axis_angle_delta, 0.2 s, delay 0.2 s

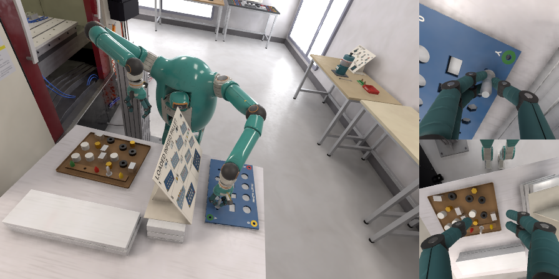R 385 -93 304, 0 -1 -100, 0 100 -1, 60, tips 0 -39 145, 12 38 147, -12 38 147. L 557 419 74, 1 -2 -100, 57 -82 2, 5, tips 0 11 144, 12 -11 146, -12 -10 146. Base. Camera 1139 420 969, -73 -13 -67, -31 94 15

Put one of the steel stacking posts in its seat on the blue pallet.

right position: 0.0 0.0 0.0; gripper: 6.0; thumb: 0.0 0.0 0.1; index: 0.0 0.0 0.0; middle: 0.0 0.0 0.0
left position: 0.0 0.1 -1.7; rotation: 0.72 0.69 0.01 3.9; gripper: 0.0; thumb: 0.0 -0.9 -0.4; index: 0.0 0.8 -0.3; middle: 0.0 0.7 -0.3
